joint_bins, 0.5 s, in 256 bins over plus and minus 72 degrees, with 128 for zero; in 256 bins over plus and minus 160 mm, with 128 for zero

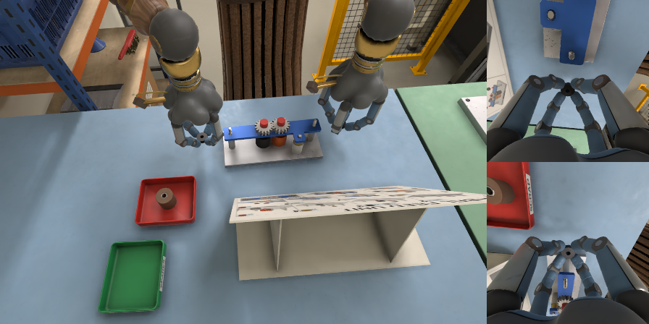R joints 83 41 -111 100 37 -83 -102, 523 -336 78, 0 0 -100, -66 75 0, 23, tips 0 -21 179, 22 0 178, 0 22 178, -21 0 178. L joints 7 11 -36 88 6 -96 74, 568 30 79, 1 0 -100, -71 -70 0, 23, tips 0 22 179, 22 0 178, 0 -21 179, -21 1 179. Torso joints 662. Base. Camera 961 -308 630, -52 9 -85, 22 97 -3

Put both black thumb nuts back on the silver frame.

112 140 129 141 139 123 101 11 128 129 127 128 128 128 128 127 127 128 128 128 114 134 131 135 131 115 204 11 128 128 128 128 128 128 128 128 128 128 128 128 128 128 128 128
